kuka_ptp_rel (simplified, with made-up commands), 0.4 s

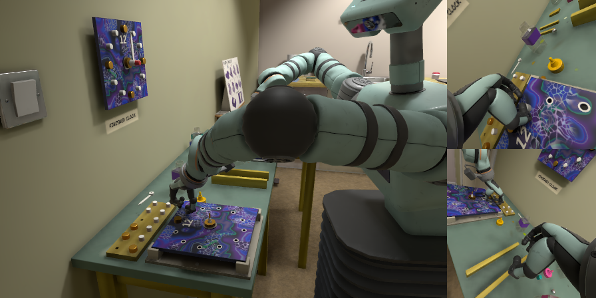R joints 108 102 -93 140 -110 49 -137, 415 -208 139, -7 25 -97, 96 29 0, 16, tips 13 19 90, 14 60 91, 5 36 62. L joints 109 49 -105 100 77 -42 70, 566 51 29, 0 0 -100, -84 54 0, 7, tips 13 -26 86, 14 -55 92, 6 -36 62. Torso joints 187. Base. Camera 399 702 430, 9 -94 -34, -100 -10 -1

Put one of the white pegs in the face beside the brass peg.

R: PTP_REL {A1 0.31, A2 0.77, A3 0.23, A4 0.89, A5 -0.09, A6 0.30, A7 0.16}
L: PTP_REL {A1 3.24, A2 -0.51, A3 -0.61, A4 -2.50, A5 9.01, A6 2.74, A7 -11.55}
L: GRIP(12.7)
L: SET_thumb({thumb_x 0.5, thumb_y 2.0, thumb_z 1.9})
